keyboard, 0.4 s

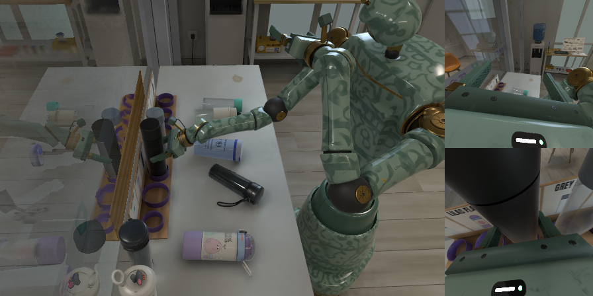R -236 942 925, -87 49 -4, -5 0 100, 70. L 199 442 896, -32 7 94, 91 28 29, 110. Base. Camera 1074, 1 70 71, 100 -2 0

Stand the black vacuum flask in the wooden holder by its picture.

R> f9 x10
